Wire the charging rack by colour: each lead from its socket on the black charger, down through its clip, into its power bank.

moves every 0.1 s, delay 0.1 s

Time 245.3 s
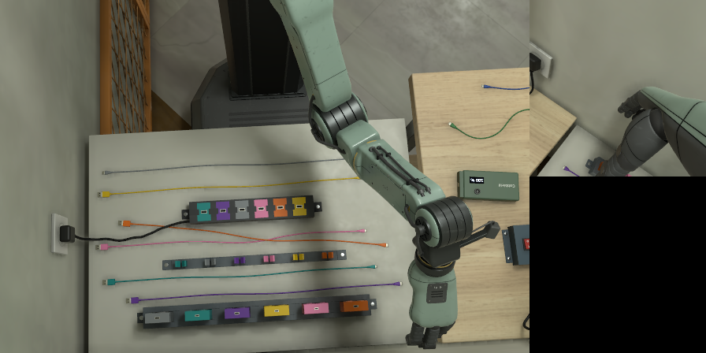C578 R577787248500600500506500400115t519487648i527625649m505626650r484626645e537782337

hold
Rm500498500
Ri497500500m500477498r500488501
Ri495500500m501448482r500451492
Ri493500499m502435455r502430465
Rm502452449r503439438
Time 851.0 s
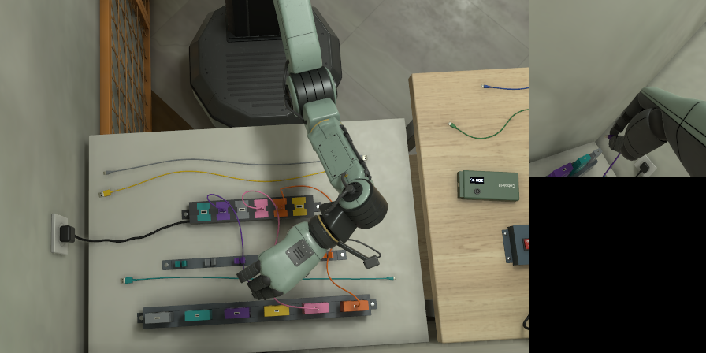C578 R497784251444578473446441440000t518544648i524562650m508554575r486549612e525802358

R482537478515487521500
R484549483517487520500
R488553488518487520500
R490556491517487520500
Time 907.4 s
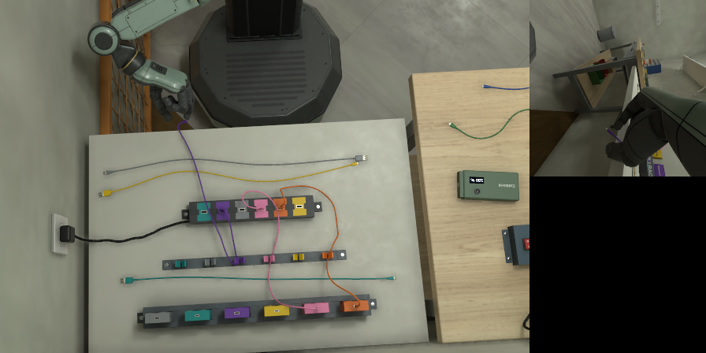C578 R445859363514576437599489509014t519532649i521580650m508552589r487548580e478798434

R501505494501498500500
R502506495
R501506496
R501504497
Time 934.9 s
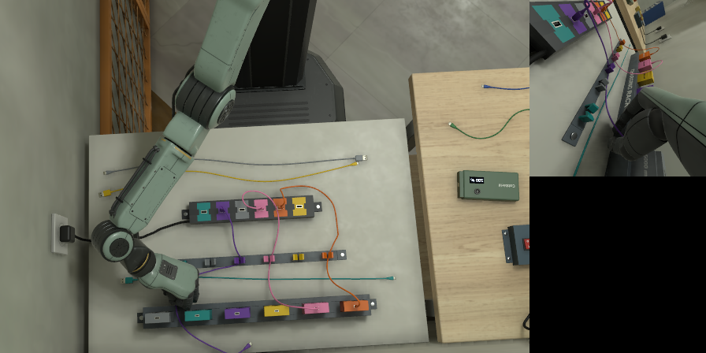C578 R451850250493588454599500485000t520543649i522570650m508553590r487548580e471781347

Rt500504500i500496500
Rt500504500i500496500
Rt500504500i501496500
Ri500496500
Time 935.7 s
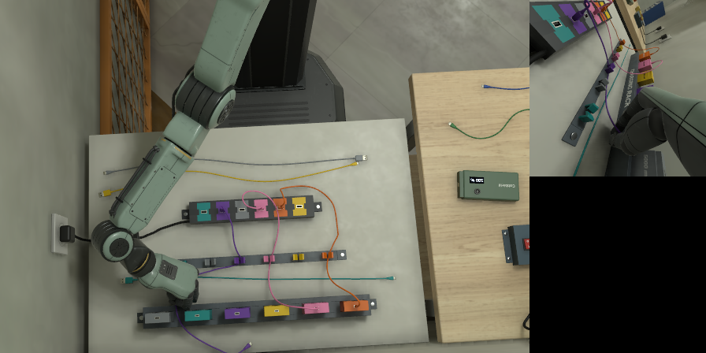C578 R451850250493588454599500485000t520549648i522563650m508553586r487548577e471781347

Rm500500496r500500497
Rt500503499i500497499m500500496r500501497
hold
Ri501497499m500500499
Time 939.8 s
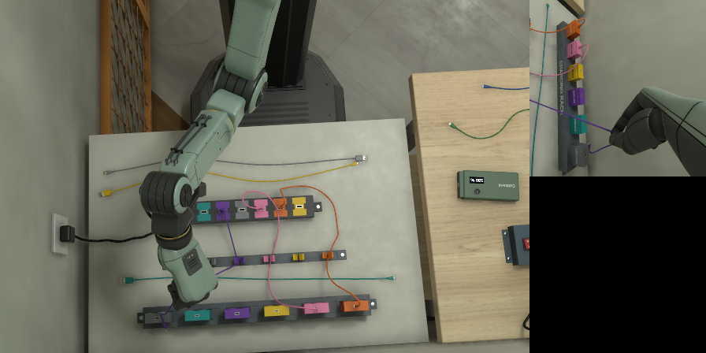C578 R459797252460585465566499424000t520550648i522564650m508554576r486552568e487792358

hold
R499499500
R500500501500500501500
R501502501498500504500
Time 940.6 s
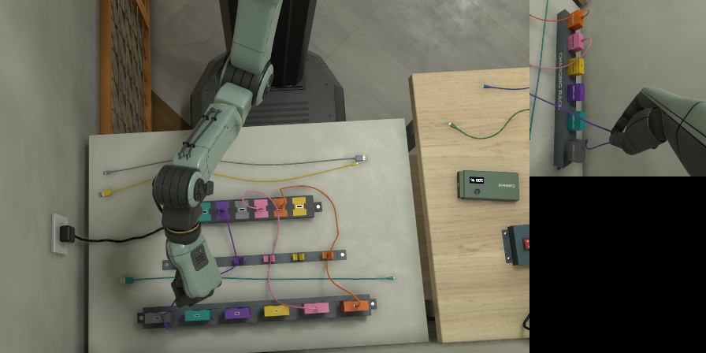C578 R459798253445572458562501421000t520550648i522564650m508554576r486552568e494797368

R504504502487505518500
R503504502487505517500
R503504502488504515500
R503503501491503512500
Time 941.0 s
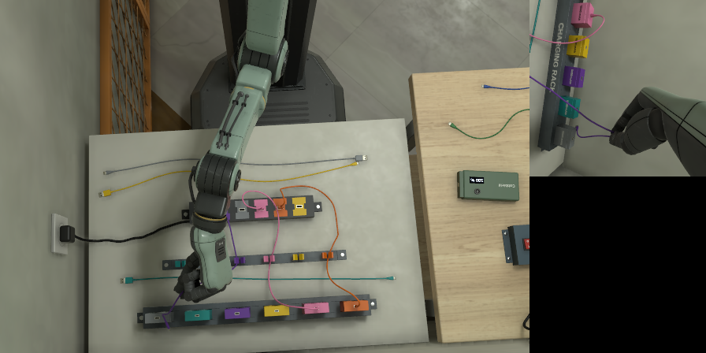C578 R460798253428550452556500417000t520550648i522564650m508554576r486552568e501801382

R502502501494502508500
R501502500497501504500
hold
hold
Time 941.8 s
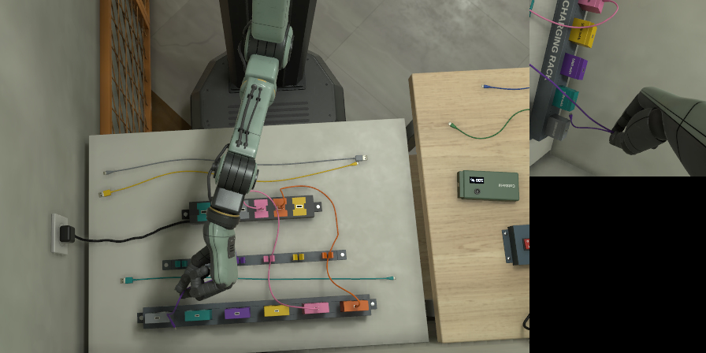C578 R460799253422539450554500416000t520550648i522564650m508554576r486552568e503801385

R497494498t501507498i502492497
R496492497
R495489497t500506498
R495487497i500493498m500500501r500500501
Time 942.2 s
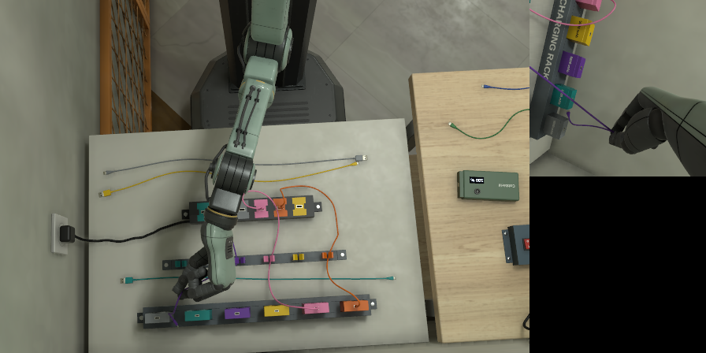C578 R459796252423539450554500416000t520550649i523563650m508554576r486552568e502801383

R494487497r500499501
R494487497t500506498i500494498m500500502r500499502
R494486497
R494485496m500499502
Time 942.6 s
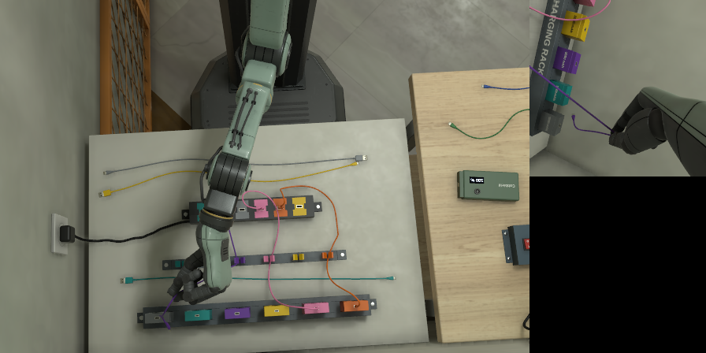C578 R458793251423540450554500416000t520549649i523562650m508554577r486551569e501800380

R495487497r500500501
R496490498
R497494499
Rt500506498
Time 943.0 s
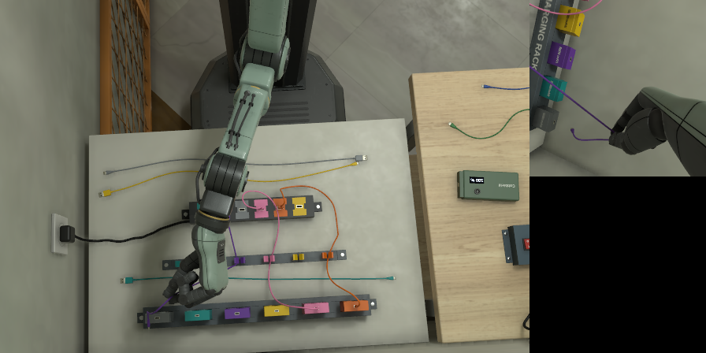C578 R456789250423539450554500416000t520549649i522563650m508553579r486551570e500800378

Rm500500501
hold
hold
Ri501495499
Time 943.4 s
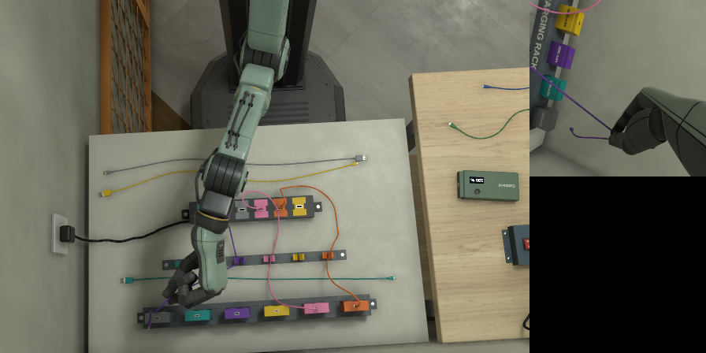C578 R456789250423539450554500416000t520549649i522563650m508553580r486551570e500800378

hold
hold
hold
hold
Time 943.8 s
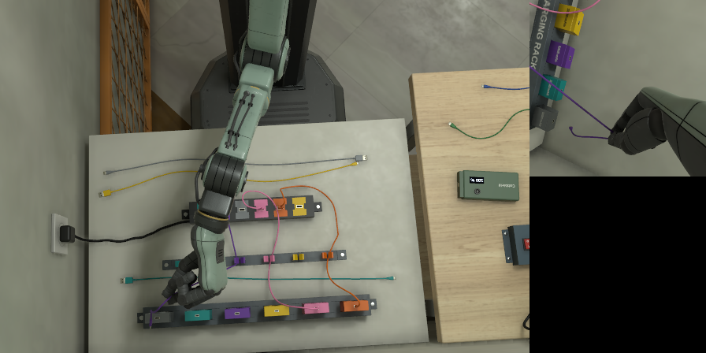C578 R456789250423539450554500416000t521548649i523562650m508553580r486551570e500800378

hold
hold
hold
hold
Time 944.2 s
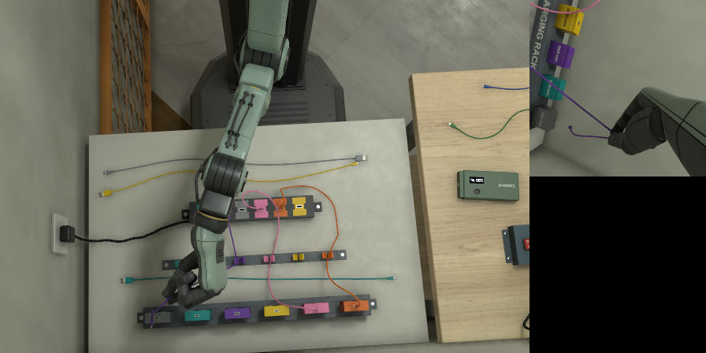C578 R456789250423539450554500416000t521548649i523562650m508553580r486551570e500800378

hold
hold
hold
hold
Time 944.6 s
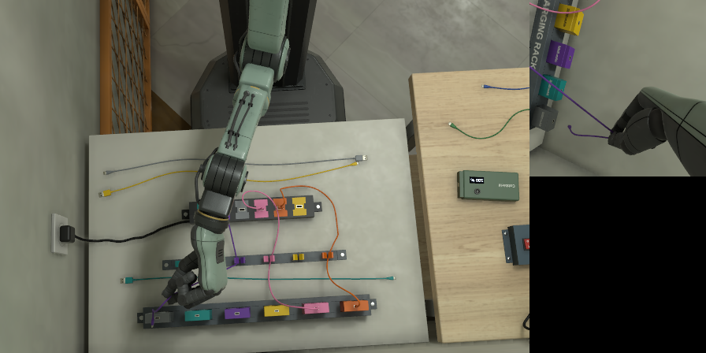C578 R456789250423539450554500416000t521548649i523562650m508553580r486551570e500800378

hold
hold
hold
hold
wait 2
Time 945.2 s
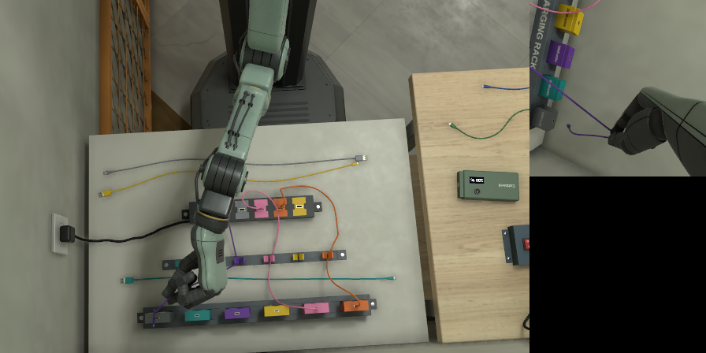C578 R456789250423539450554500416000t521548649i523562650m508553580r486551570e500800378

hold
hold
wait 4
R500499500t499509498i501493498
R501501501t499512496i501490496m500500499r500500499
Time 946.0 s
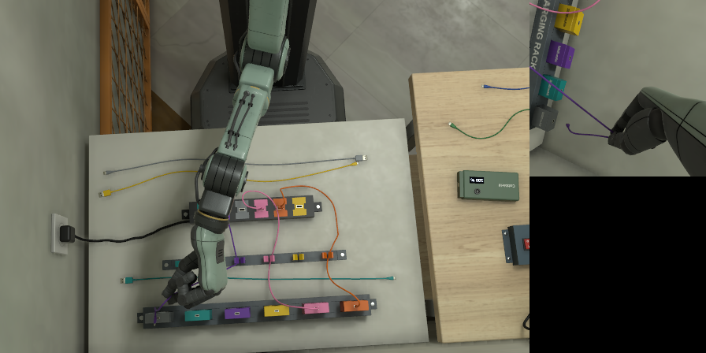C578 R456789250423539450554500416000t521548649i523563651m508553580r486551570e500800378

R502504502i501489496m500501497
R503506502t499514496i501488496r500501498
R503506502i502488496
R502505501m500500499r500501498
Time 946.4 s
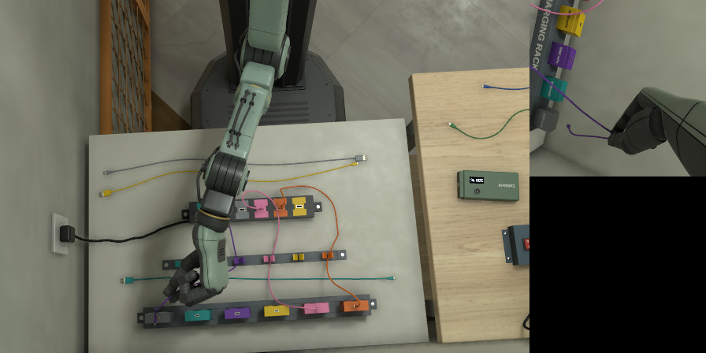C578 R457791251422539450554500416000t521548649i522562650m508554577r486551569e501800380

R501503501m500500499
hold
hold
R500500500
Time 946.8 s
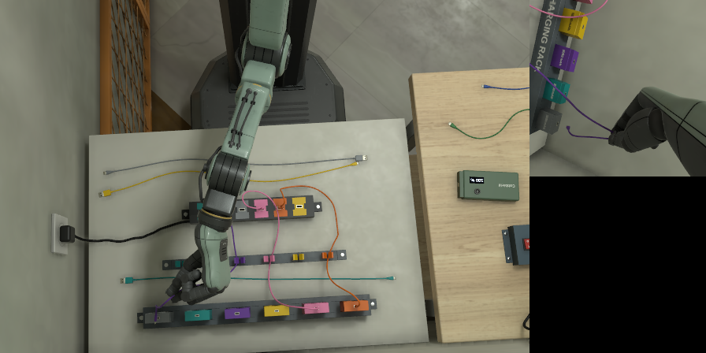C578 R457792251423539450554500416000t521549649i522563651m508554576r486552567e501801381

hold
hold
hold
hold
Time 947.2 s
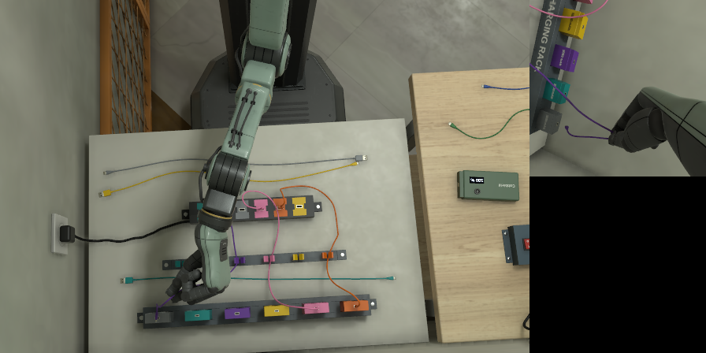C578 R457792251423539450554500416000t521549649i522563651m508554576r486552567e501801381

hold
hold
hold
hold
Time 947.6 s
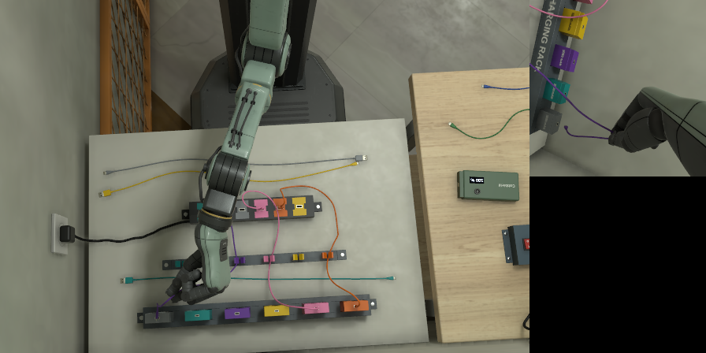C578 R457792251423539450554500416000t521549649i522563651m508554576r486552567e501801381

hold
R503500499501502498500t500514495i503485495
R506500498502506496500t500515495
R510501497503510493500i502484494
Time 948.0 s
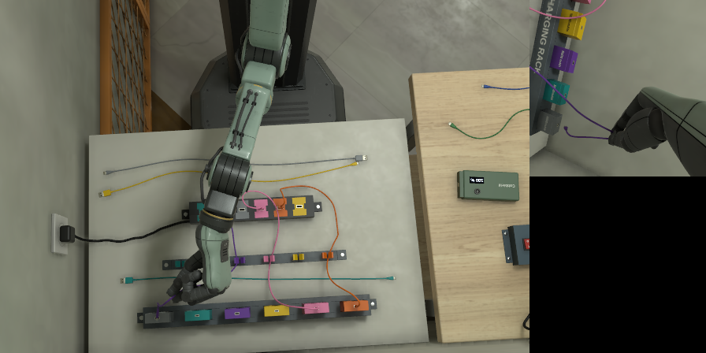C578 R458792251422542454550499414000t521549650i523563651m508554576r486552567e501800379

R514501496504514490500t500516494i502484494
R515500495505516489500
R514500495505515489500
R510501496504511491500t500515495
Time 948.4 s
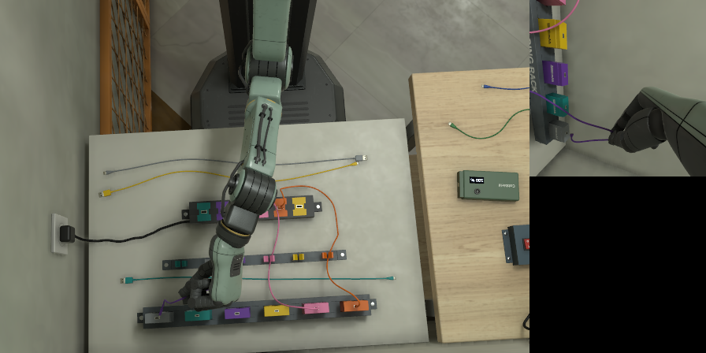C578 R464793250422557475530499405000t521550649i523563651m508554576r486552567e503798368

R507500498503507494500
R503500499501504497500
hold
hold
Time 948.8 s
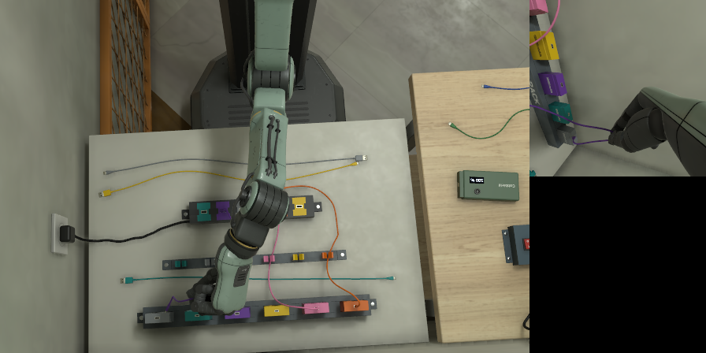C578 R466794249423562482523500403000t521550649i523564651m508554576r486552567e504796364

hold
hold
hold
B493500500
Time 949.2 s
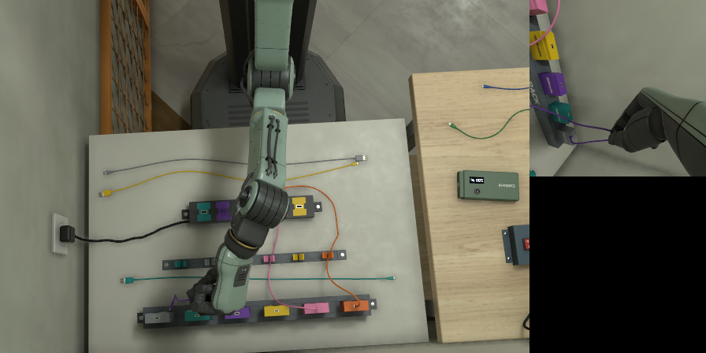C578 R466794249423562482523500403000t521550649i523564651m508554576r486552567e504796364

B482500500
B470500500
B460500500
B452500500
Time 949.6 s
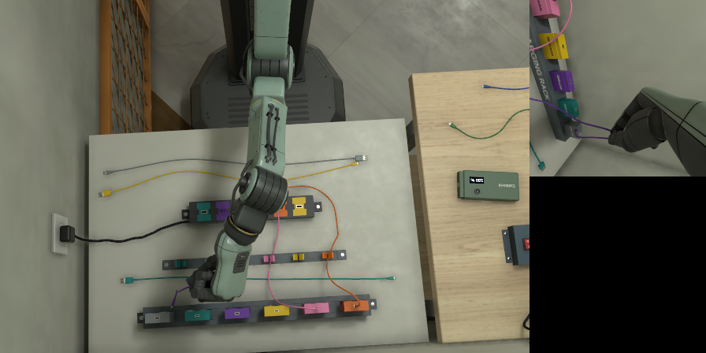C578 R466794261423562482523500403000t521550649i523564651m508554576r486552567e503796376

B448500499
B447500499
R500500500 B449500500
B454500500
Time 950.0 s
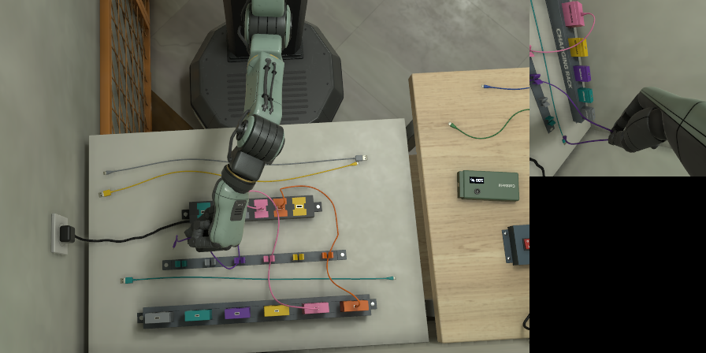C578 R464793285423562481523499403000t521550649i523564651m508554576r486552567e502796399

B462500500
B473500500
B485500500
hold
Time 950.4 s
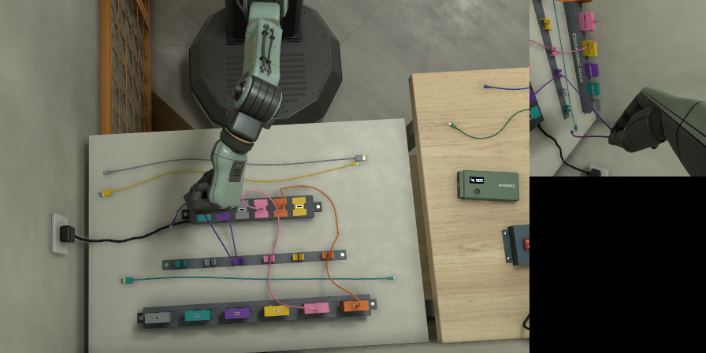C578 R464793298423562481523499403000t521550649i523564651m508554576r486552567e501796412

hold
hold
hold
hold
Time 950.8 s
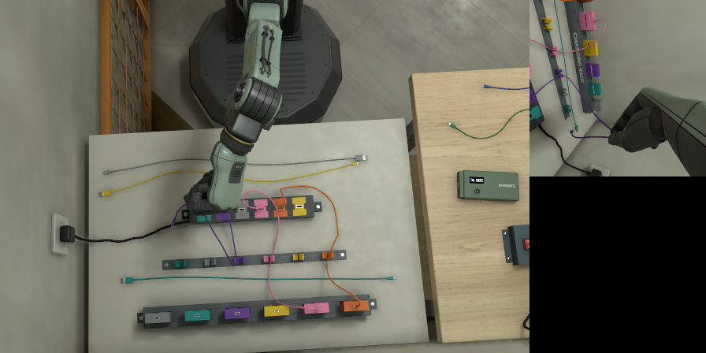C578 R464794297423562482523500403000t521550649i523564651m508554576r486552567e501796412

R500499501
hold
R500502501500503499500
R499503503499507497500
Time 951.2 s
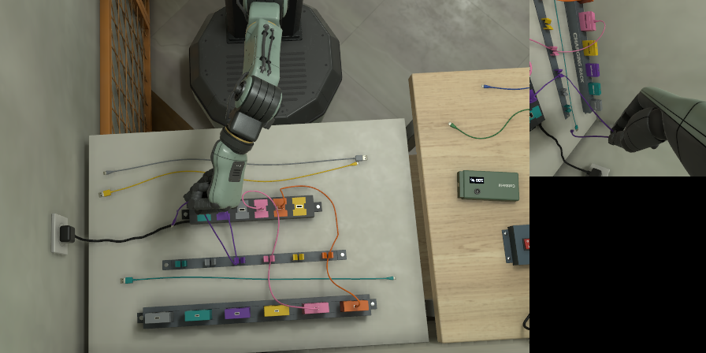C578 R463794298424563484520499402000t521550649i523564651m508554576r486552567e501796412

R499505506499512495500
R498508508499516493500
R497509509499519492500
R497510509499520492500
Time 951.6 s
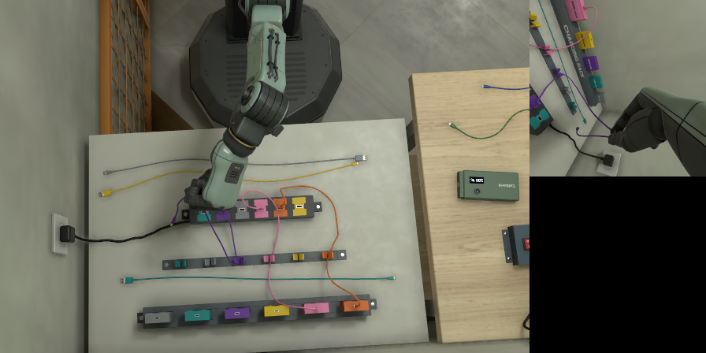C578 R463798302429571501494496400000t521550649i523564651m508554576r486552567e502795409

R497510509499520492500
R497510510499520492500
R497510510498521492500
R496510510498520492500
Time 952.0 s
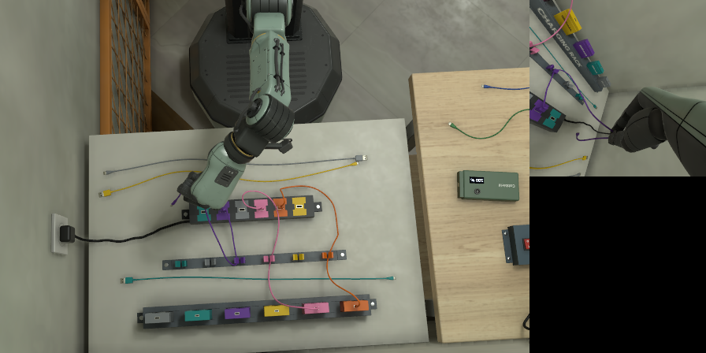C578 R462803308442579520463496407000t521550649i523564651m508554576r486552567e503793404

R496510511499520492500
R496511511498519492500
R496512512497517492500
R497513513496515492500
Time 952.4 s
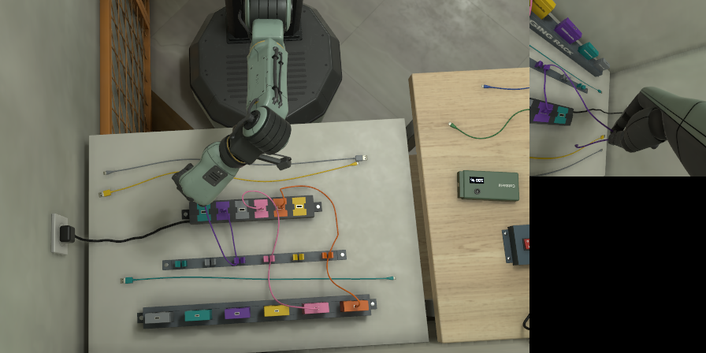C578 R461809313460587530439499421000t521550649i523564651m508554576r486552567e502792401

R497514514494513492500
R497515514493511492500
R498515514494510493500
R498514513494510493500
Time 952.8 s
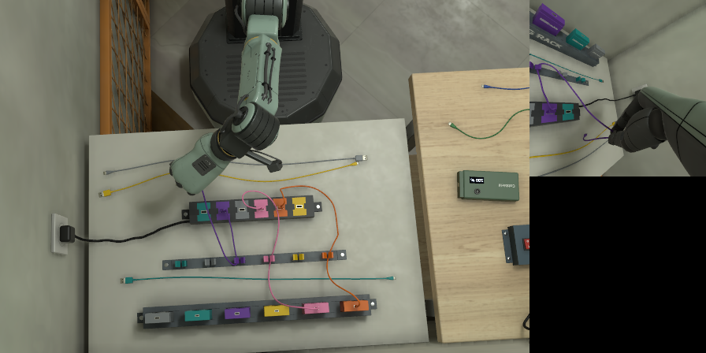C578 R461815319473593527427499431000t521550649i523564651m508554576r486552567e500794406

R498510510495508495500
R499506506497505497500
R500503503
hold
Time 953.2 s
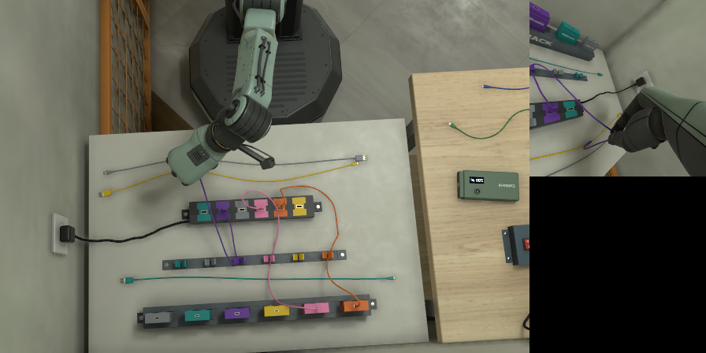C578 R460818322481595524421500438000t521550649i523564651m508554576r486552567e499795409

hold
hold
hold
hold
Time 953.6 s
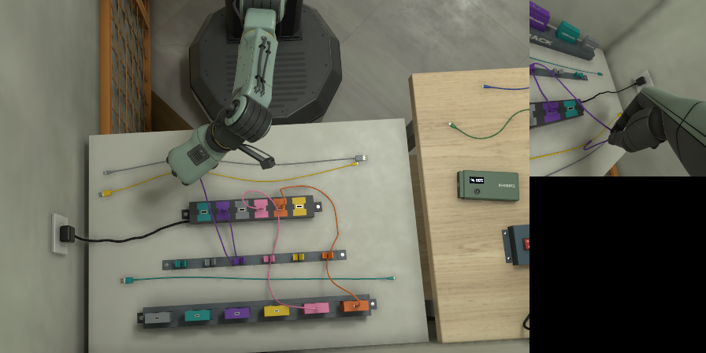C578 R460818322481595524422500438000t521550649i523564651m508554576r486552567e499795409

R500500500502498499500
R500501499504496498500
R500502499506494498500
R500503500509493497500
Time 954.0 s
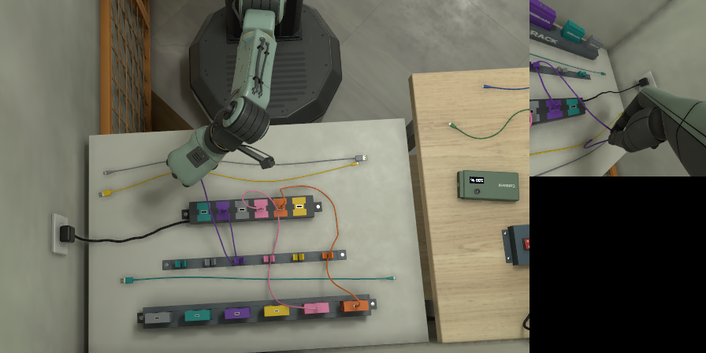C578 R460819322481594529425505434000t521550649i523564651m508554576r486552567e499794408

R501503500510491496500
R501503499511490496500
R501503500511490496500
R500503499511490497500
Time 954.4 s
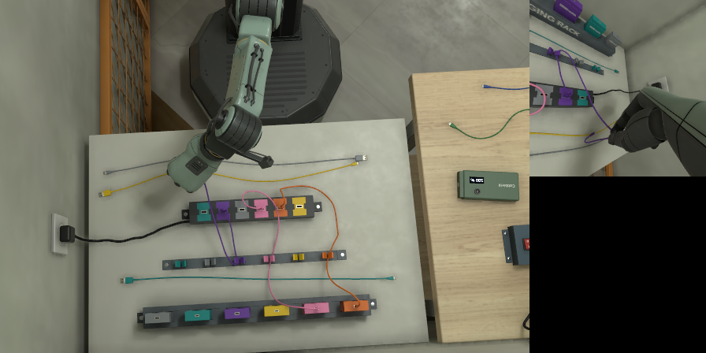C578 R461820322481588543438523425000t521550649i523564651m508554576r486552567e497792403

R501504500511490497500
R501503500511490496500
R501503500511490496500
R501503499511491496500
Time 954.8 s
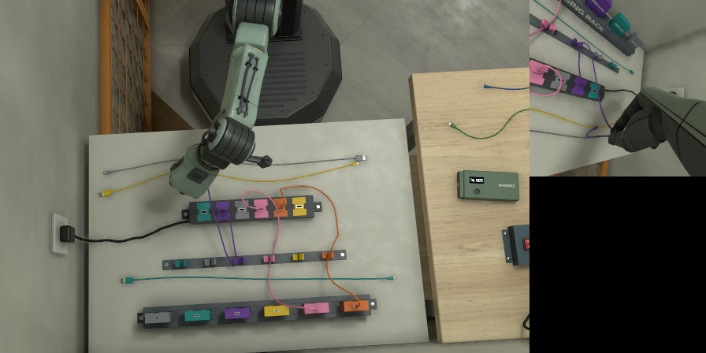C578 R461821323479582553450538422000t521550649i523564651m508554576r486552567e496789397

R501504500511491496500
R501505501511492497500
R501508502510495498500
R502510503510497499500
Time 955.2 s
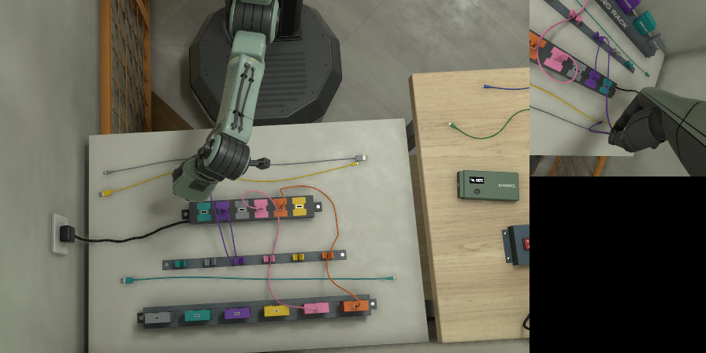C578 R461824323476573564461553425000t521550649i523564651m508554576r486552567e495786392

R502512505510499500500
R501512505510500501500
R501512504510500501500
R501513505510500500500
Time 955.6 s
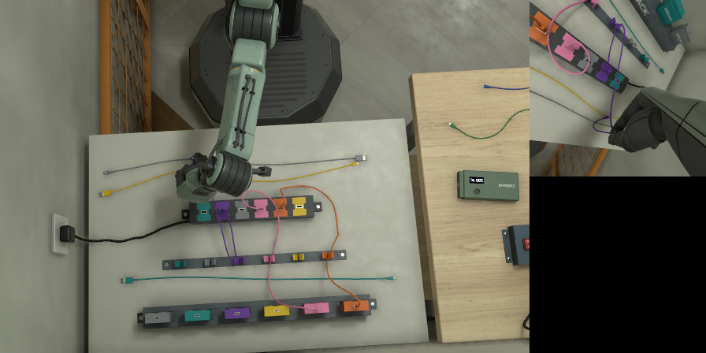C578 R462829326475562575461564434000t521550649i523564651m508554576r486552567e495783388

R501513505509500500500
R501512505508500501500
R501511504507500501500
R501511504506500500500
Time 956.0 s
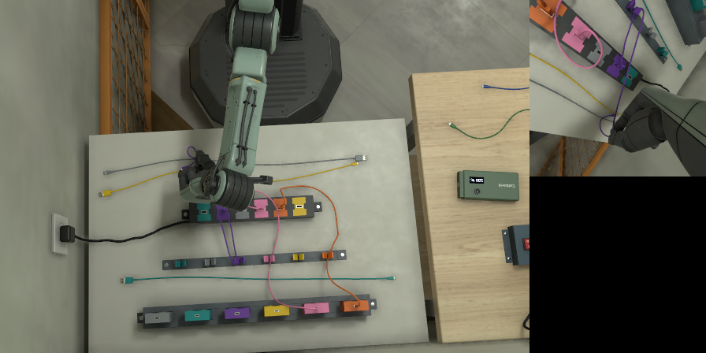C578 R462834328474551582460572443000t521550649i523564651m508554576r486552567e495780383

R501511504505500500500
R501510504505500500500
R500510504505499500500
R500510505505499500500
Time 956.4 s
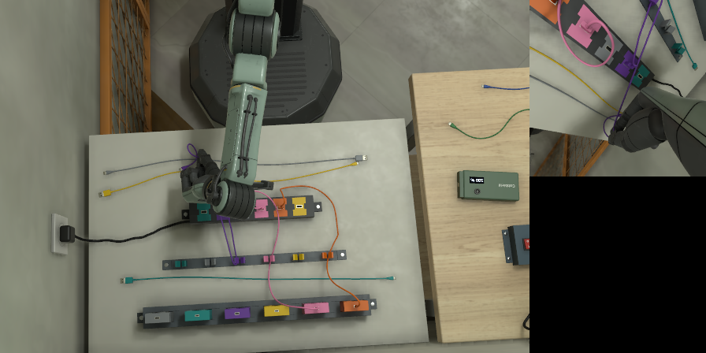C578 R463838330474543586461577450000t521550649i523564651m508554576r486552567e495778380

R501507504504500501500
R501505503
R500502502501500500500
hold
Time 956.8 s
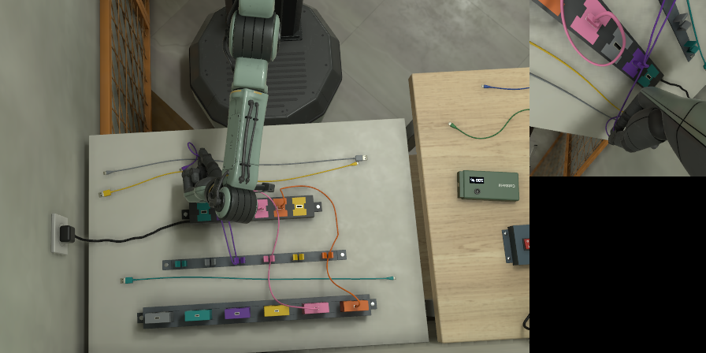C578 R463840331474539588460579453000t521550649i523564651m508554576r486552567e495776378

hold
hold
R499497500497500500500
R499493498493500500500
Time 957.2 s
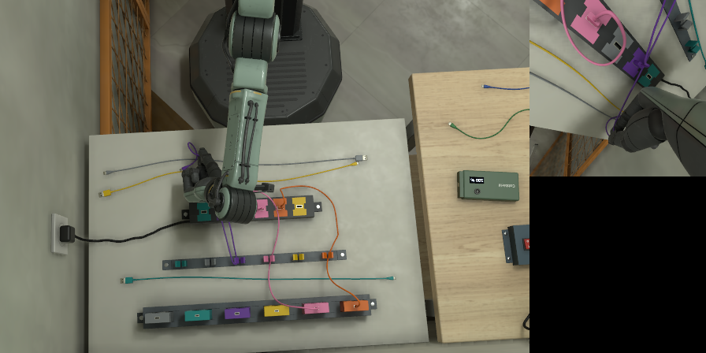C578 R463840331474541587460578452000t521550649i523564651m508554576r486552567e495777379

R499488497489501501500
R499483495486502501500
R498480494484502501500
R498478494483502501500
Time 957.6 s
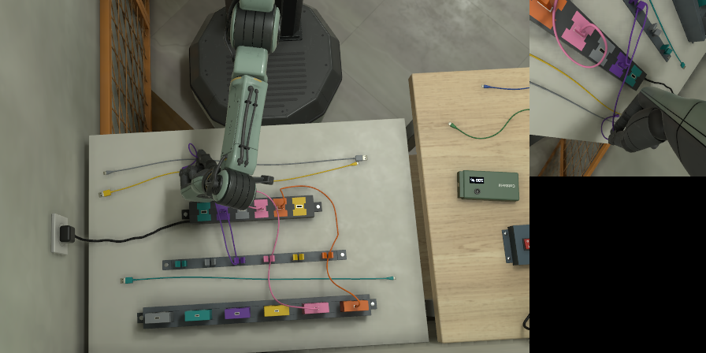C578 R462833328475558578458566437000t521550649i523564651m508554576r486552567e496784388

R498478494482502501500
R497478494482503501500
R497479493482504502500
R497480492482506503500
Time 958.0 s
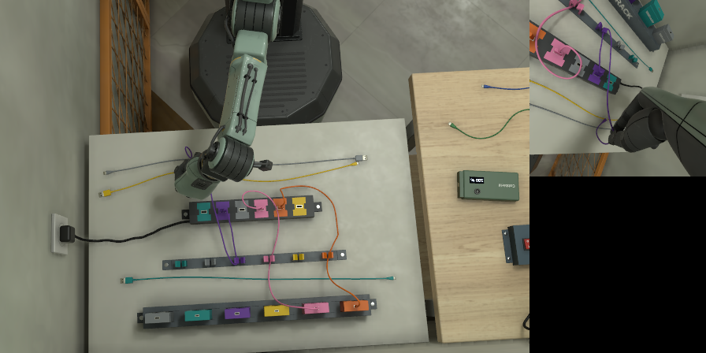C578 R461825324477577559454545423000t521550649i523564651m508554576r486552567e496789396

R497480491483509504500
R496481490483511504500
R496481489483512504500
R495481490484512504500
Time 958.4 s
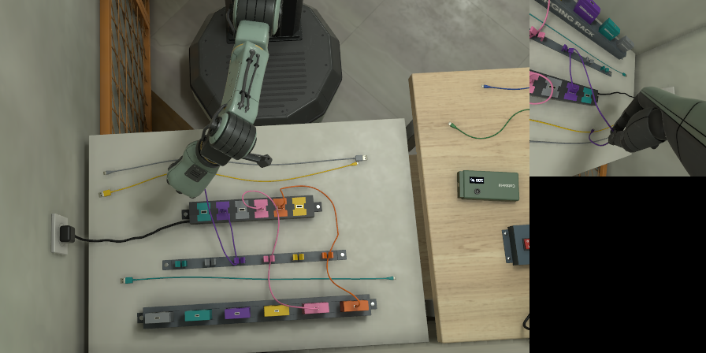C578 R459815319480590538438518424000t521550649i523564651m508554576r486552567e497791400

R495483490485510504500
R494485489486508504500
R491490489490506503500
R487494488495502501500
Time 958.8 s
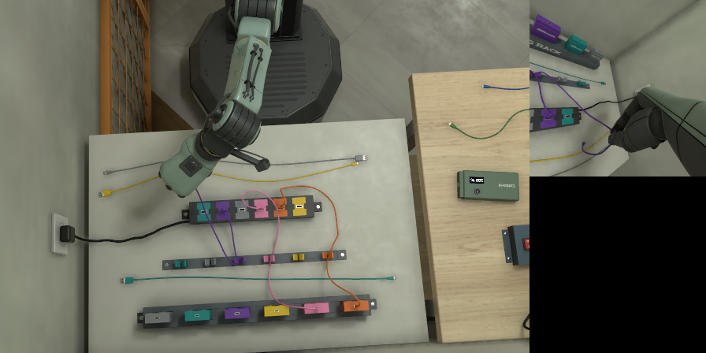C578 R457810314479595524429502429000t521550649i523564651m508554576r486552567e497792401

R485497487498498501500
R484500487499497500500
R484500488499497500500
R485499489499497500500
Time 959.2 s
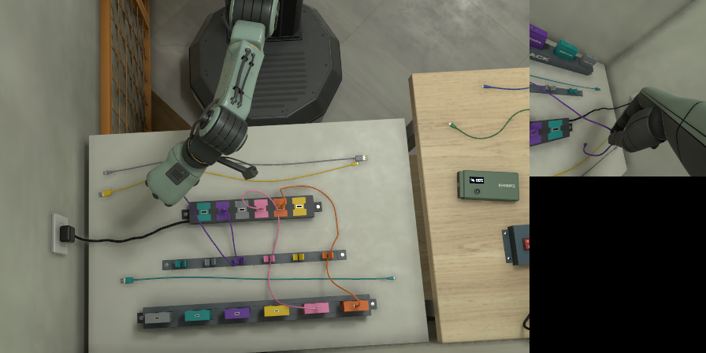C578 R449809307478595521432500427000t521550649i523564651m508554576r486552567e494789398

R490500492500497500500
R493500494
R497500497
hold
